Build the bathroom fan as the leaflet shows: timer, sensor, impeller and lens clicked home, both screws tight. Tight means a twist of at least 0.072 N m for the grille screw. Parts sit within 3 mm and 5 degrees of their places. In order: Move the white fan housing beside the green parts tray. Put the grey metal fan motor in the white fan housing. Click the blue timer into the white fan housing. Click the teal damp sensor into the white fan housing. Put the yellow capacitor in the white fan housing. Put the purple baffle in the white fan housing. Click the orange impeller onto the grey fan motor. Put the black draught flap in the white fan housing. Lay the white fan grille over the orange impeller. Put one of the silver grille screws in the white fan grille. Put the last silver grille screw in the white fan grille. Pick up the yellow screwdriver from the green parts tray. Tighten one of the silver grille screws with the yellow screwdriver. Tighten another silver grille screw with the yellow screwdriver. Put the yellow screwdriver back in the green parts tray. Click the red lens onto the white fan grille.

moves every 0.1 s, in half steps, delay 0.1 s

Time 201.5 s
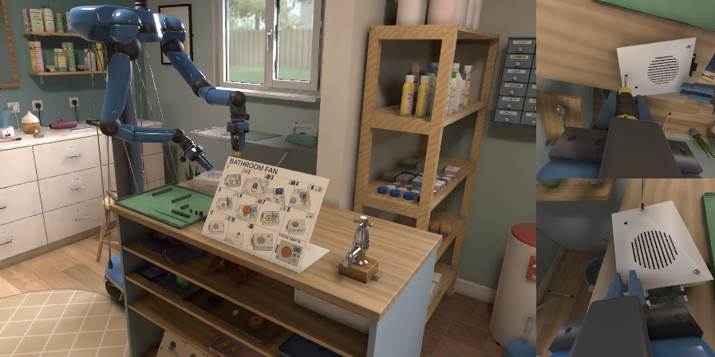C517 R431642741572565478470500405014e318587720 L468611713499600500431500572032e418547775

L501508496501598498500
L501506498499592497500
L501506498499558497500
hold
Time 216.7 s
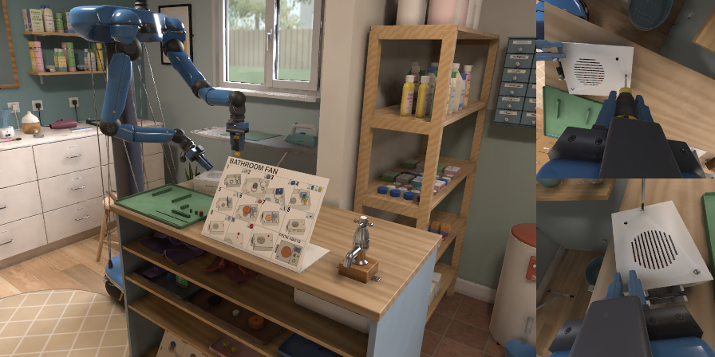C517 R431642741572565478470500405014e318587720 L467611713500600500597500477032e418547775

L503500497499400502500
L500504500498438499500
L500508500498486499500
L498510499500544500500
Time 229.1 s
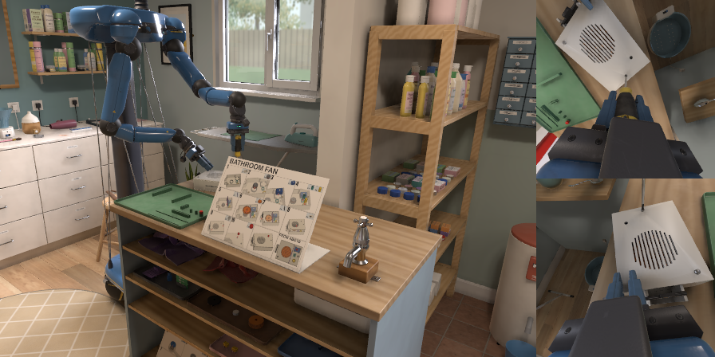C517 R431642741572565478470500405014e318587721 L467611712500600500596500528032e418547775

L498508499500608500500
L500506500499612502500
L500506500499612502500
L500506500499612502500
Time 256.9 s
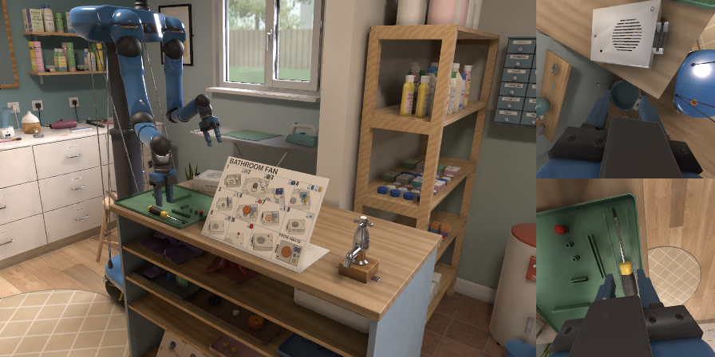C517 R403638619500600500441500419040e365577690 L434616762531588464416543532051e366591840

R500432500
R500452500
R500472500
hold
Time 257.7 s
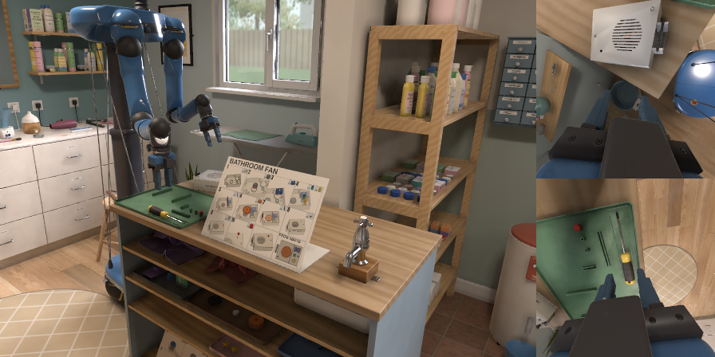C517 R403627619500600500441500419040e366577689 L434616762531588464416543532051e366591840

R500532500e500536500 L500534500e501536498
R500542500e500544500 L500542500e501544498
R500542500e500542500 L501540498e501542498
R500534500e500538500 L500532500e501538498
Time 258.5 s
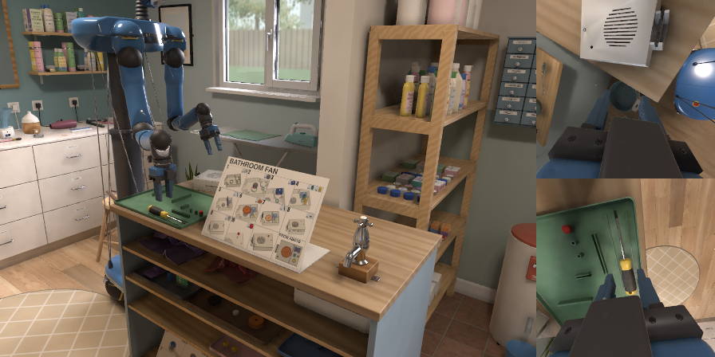C517 R403638619500600500441500419040e366588689 L434627762531588464416543532051e367602840

hold
R520500504500500500490
R542498508
R568498514
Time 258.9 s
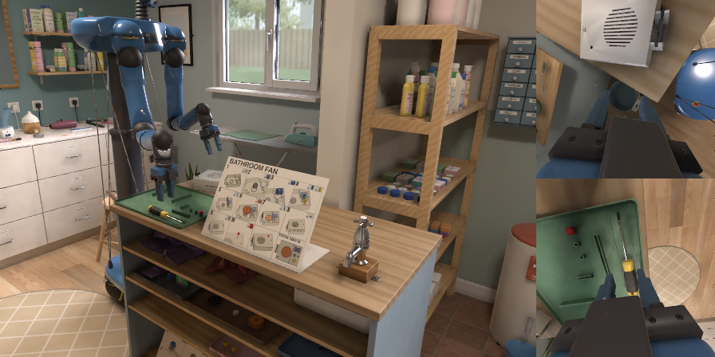C517 R408638620500600500442500419040e368587689 L434627762531588464416543532051e367602840

R586498517
R596496518
R593498519
R581500517
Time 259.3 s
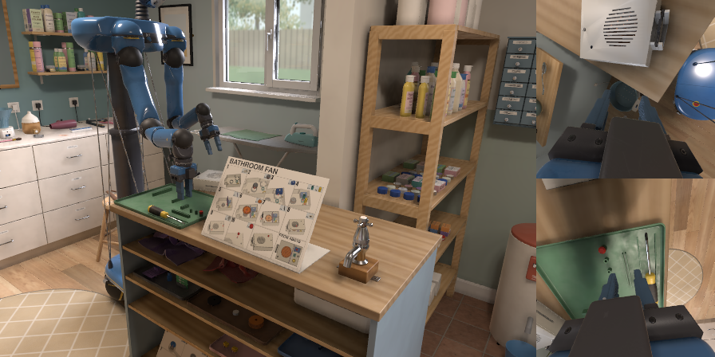C517 R428638624499600500441500419030e379582687 L435627762531588464416543532051e367602840

R566500513
R540508507
R516518504
R504516501
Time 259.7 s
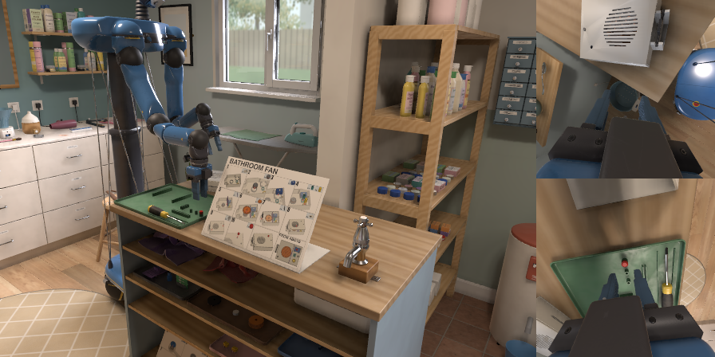C517 R437640626499600500441500419030e385577685 L435627762531588464416543532051e367602840

R500508500
hold
R500502500
hold
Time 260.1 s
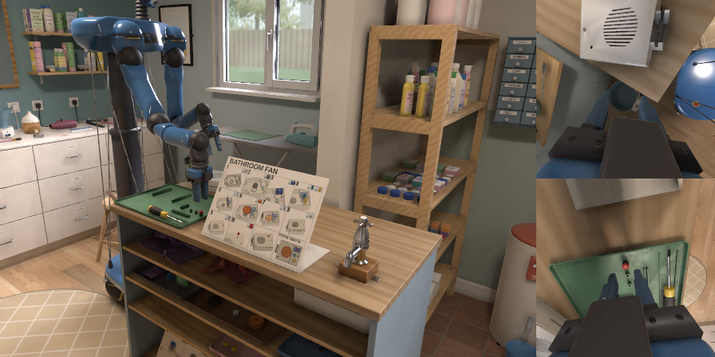C517 R438641626500600500441500419030e385577685 L434627762531588464416543532051e367602840

hold
hold
R497518501
R497538501
R500544500
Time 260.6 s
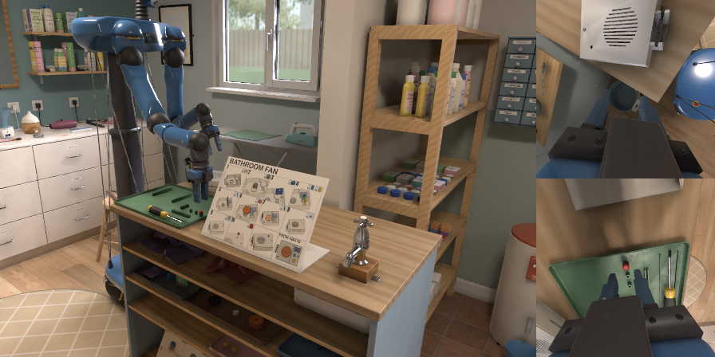C517 R437644626500600500441500419030e385577685 L434627762531588464416543532051e367602840

R501542498
R500534500
R500524500
R499514502
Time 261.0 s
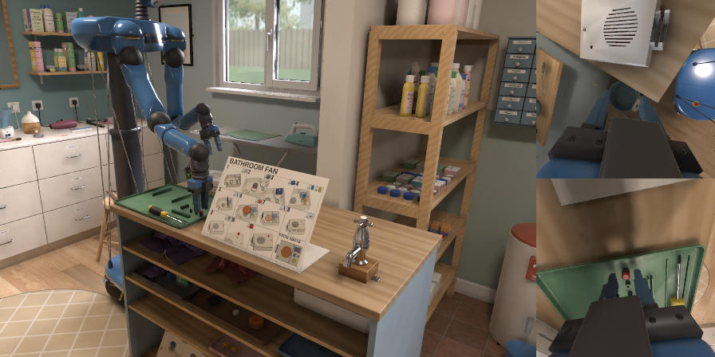C517 R438653626500600500441500419030e386575683 L435627762531588464416543532051e367602840

hold
hold
R500498500500502500470
hold
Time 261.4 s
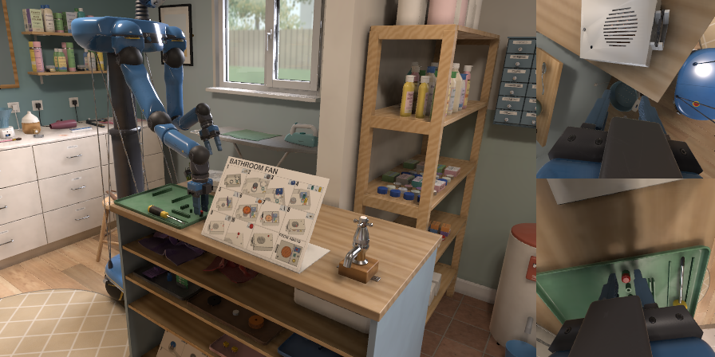C517 R437654626500600500441500419030e386575683 L434627762531588464416543532051e367602840

hold
hold
hold
hold
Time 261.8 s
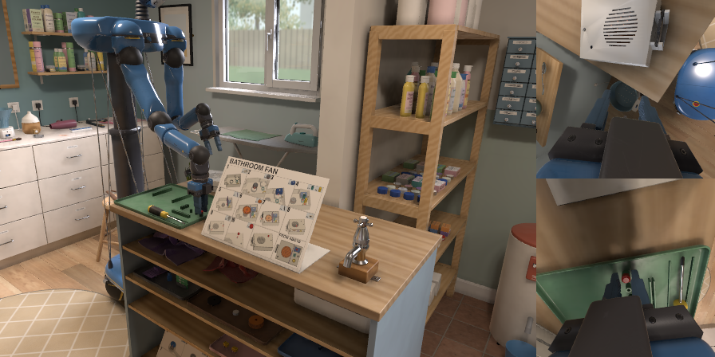C517 R438654626500600500441500419015e386575683 L435627762531588464416543532051e367602840

hold
hold
R500478500
R500452500
R502428507
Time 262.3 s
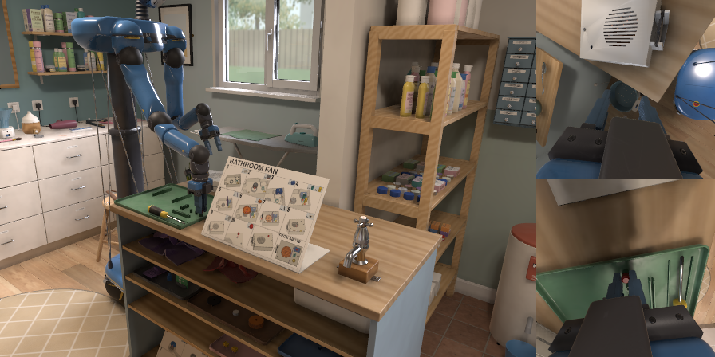C517 R438651626500600500441500419015e385577685 L435627762531588464416543532051e367602840

R505418521500498500500
R513442555
R523472584
R526492598500498500500
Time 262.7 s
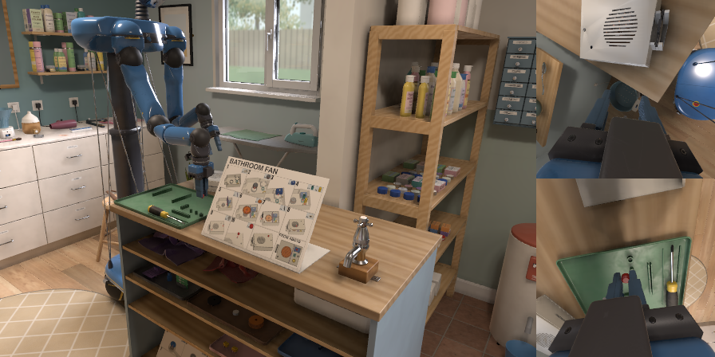C517 R440637634500600500441500419015e383583693 L434627762531588464416543532051e367602840

R526500603
R526502603502498501500
R526500603
R524500602502498501500
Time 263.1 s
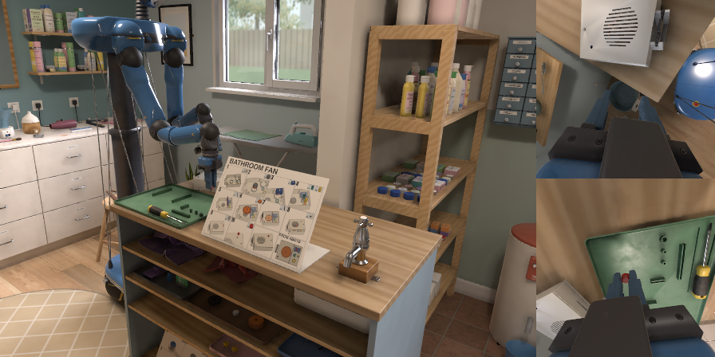C517 R446636656500600499443500418015e382589705 L435627762531588464416543532051e367602840

R525500600
R527500601500498500500
R526500603
R524500602503498499500
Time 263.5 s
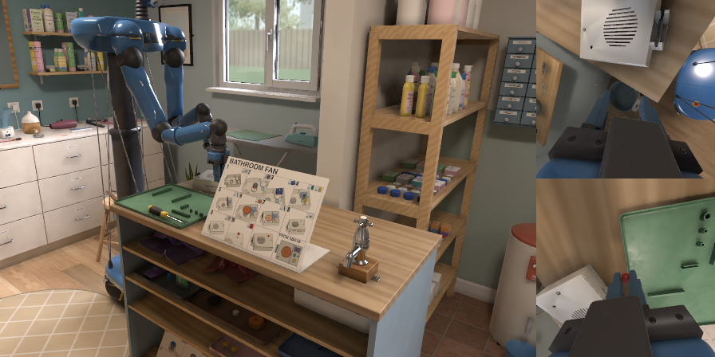C517 R451636679500600499444499417015e381592715 L434627762531588464416543532051e367602840

R525500600503498499500
R525500600500498500500
R525500600500498500500
R525500600
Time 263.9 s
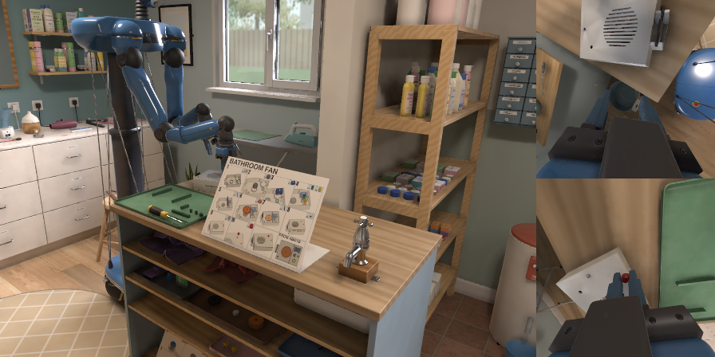C517 R457636701500600499445499417015e382593723 L434627762531588464416543532051e367602840

R526498598502498501500
R524498587
R520500570503498499500
R510508545
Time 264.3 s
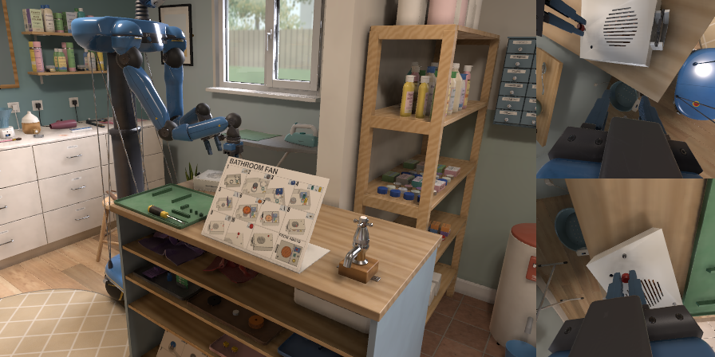C517 R463636721500600500446500416015e385592729 L435627762531588464416543532051e367602840

R504516523
R501514509
R499508502
hold
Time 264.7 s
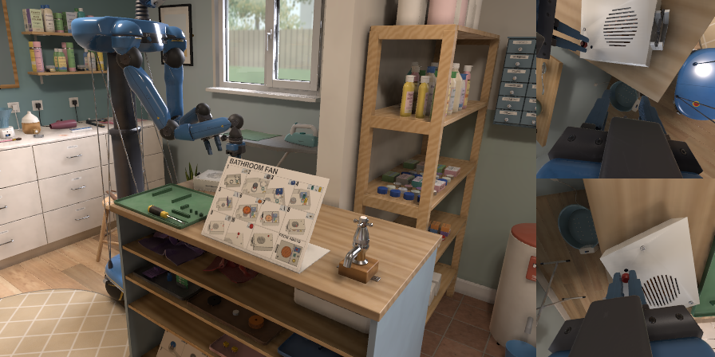C517 R464639726500600501446501416014e385592730 L434627762531588464416543532051e367602840

hold
R500500500
hold
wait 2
R501512498
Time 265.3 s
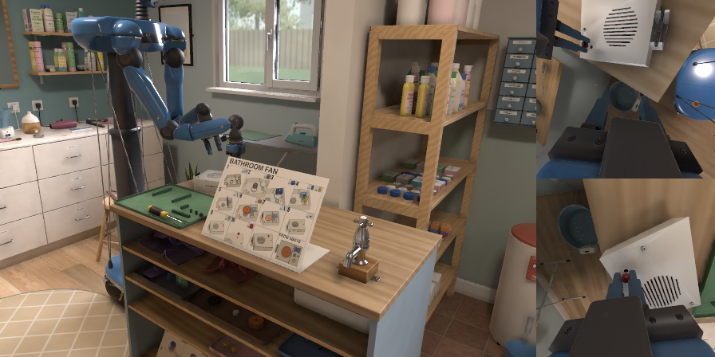C517 R464639726500600501446501416014e385592730 L434627762531588464416543532051e367602840

R498524499498500499500
R498524499
R500518500
R500510500
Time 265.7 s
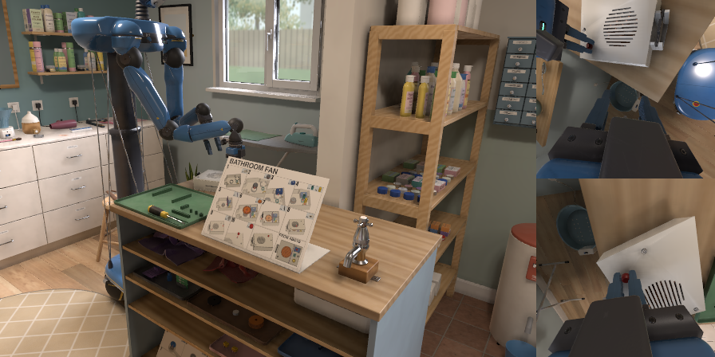C517 R464644726501600500446500416014e384592730 L434627762531588464416543532051e367602840

hold
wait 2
R498512499
R498520499
R498522499
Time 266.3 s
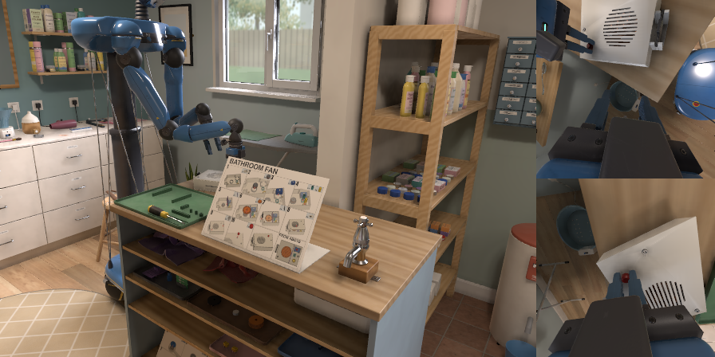C517 R464644726501600500446500416015e384592730 L434627762531588464416543532051e367602840

R500524500
hold
hold
R498514499
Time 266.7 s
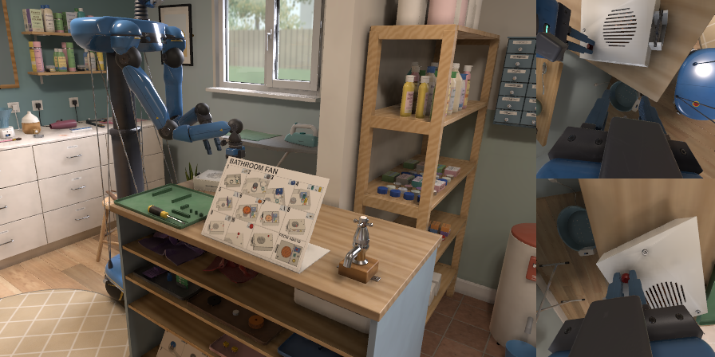C517 R464644726501600499446500416015e384592730 L434627762532588463416544532051e367602840

R498506499
R498500499
R500494500
R500492500
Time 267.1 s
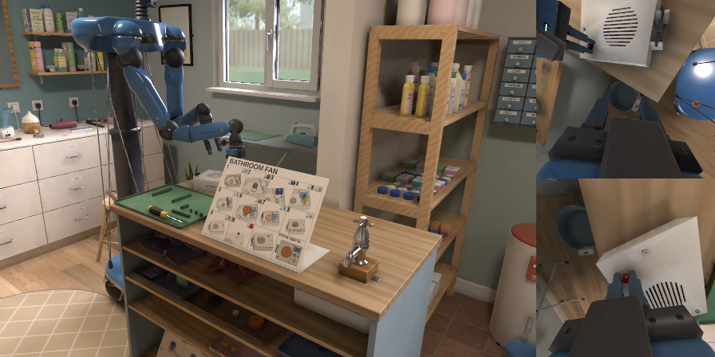C517 R464644726500600500446500416015e384593730 L435627762531588464416543532051e367602840

hold
hold
hold
hold
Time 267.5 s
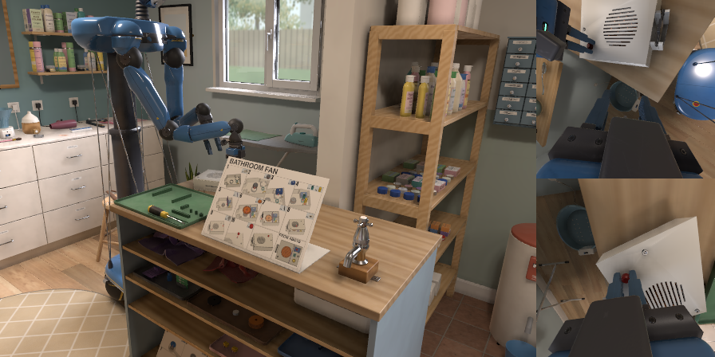C517 R464644726501600500446500416015e384593730 L435627762531588464416543532051e367602840

R500498500
R500500500500500500512
hold
R497498501
hold
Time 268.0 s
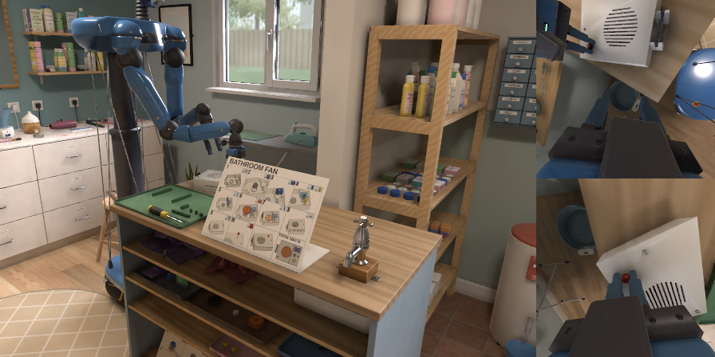C517 R464644726501600500446500416027e384592730 L435627762531588464416543532051e367602840

R497498501
R500478500
R500454500
R500438500
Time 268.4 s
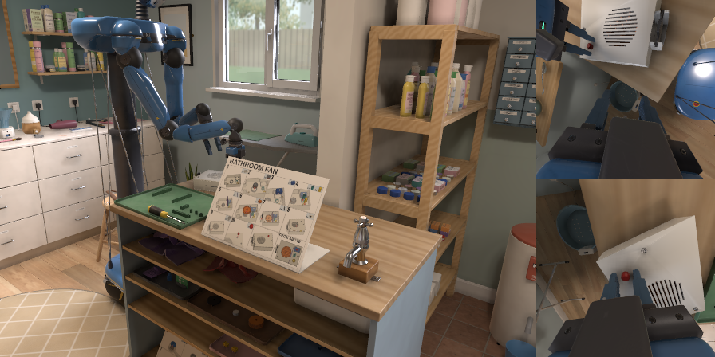C517 R464640726501600500446500416027e384592730 L435627762531588464416543532051e367602840

R500436500499500502540 L500500500500500500540
R500450500499500502540 L500500500500500500540
R500466500500500500540 L500498500500500500540
R500484500500500500540 L500498500500500500540
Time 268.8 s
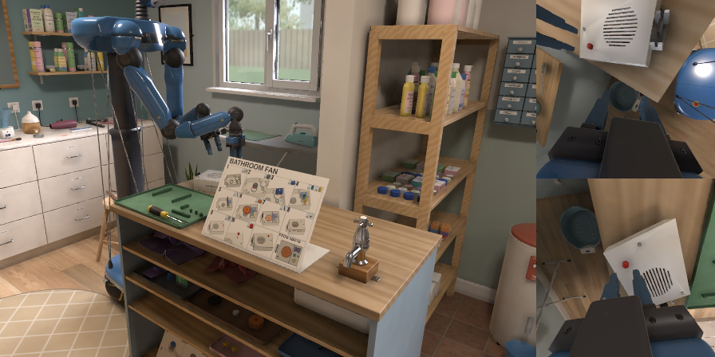C517 R464628726500600499446500416027e387591730 L435627762531588464416543532055e367602840

R498496499502500501540 L498500499500500500531
R498500499502500501540
R500500500500500500532
hold
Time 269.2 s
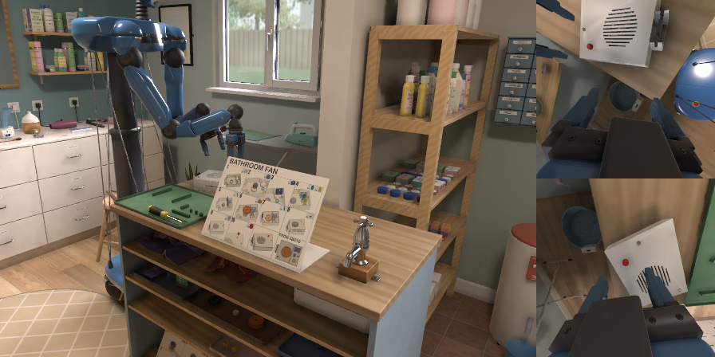C517 R464627726500600500446500416067e387591730 L434627762531588464416543532094e367602840

hold
hold
hold
hold
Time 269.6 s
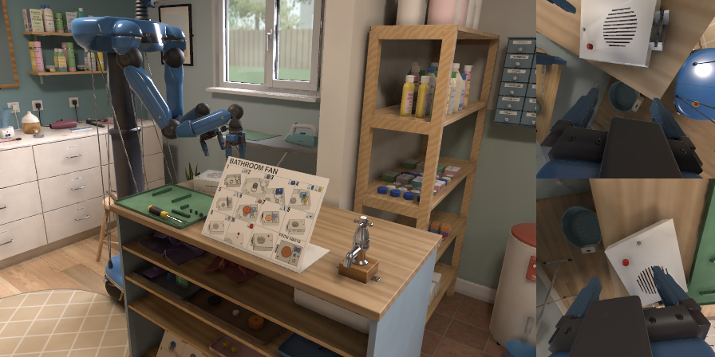C517 R464627726500600500446500416094e387591730 L434627762531588464416543532094e367602840

hold
hold
hold
hold
